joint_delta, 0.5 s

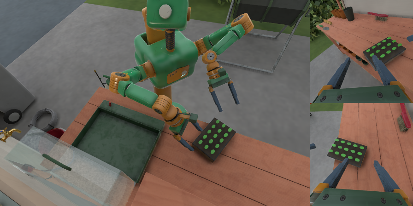R joints -38 141 48 87 -47 54 -2, 478 -129 126, 45 37 -81, 56 -83 -7, 80. L joints 144 32 -114 133 -107 71 94, 420 83 129, 81 -2 -59, -12 -98 -13, 70. Torso joints 612. Camera 641 -323 775, -52 17 -84, 45 89 -10

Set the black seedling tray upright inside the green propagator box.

R421547516413527420709500 L427417539472422560873500
